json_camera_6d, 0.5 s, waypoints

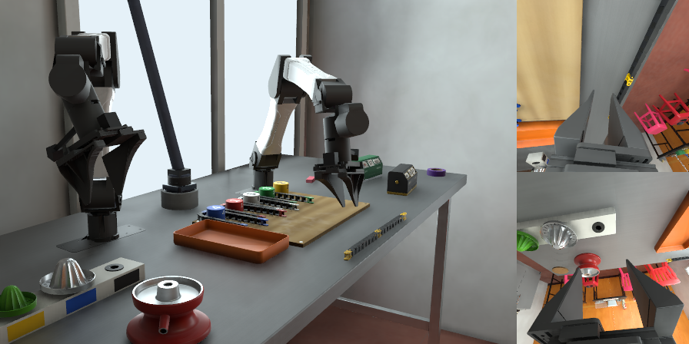R -273 37 959, 42 91 -5, 47 -17 87, 75. L 212 70 1272, 6 100 -4, 83 -8 -55, 29. Camera 388, 1 -98 -20
{"right": {"position": [-0.273, 0.037, 0.959], "rotation": [-0.777, 0.387, 0.497, 0.470, -0.169, 0.866], "gripper": 0.075}, "left": {"position": [0.212, 0.070, 1.272], "rotation": [0.556, 0.001, 0.831, 0.829, -0.076, -0.555], "gripper": 0.029}}

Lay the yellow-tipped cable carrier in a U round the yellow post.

{"right": {"position": [-0.273, 0.037, 0.959], "rotation": [-0.777, 0.387, 0.497, 0.470, -0.169, 0.866], "gripper": 0.075}, "left": {"position": [0.270, 0.087, 1.232], "rotation": [0.565, 0.056, 0.823, 0.822, -0.117, -0.557], "gripper": 0.029}}
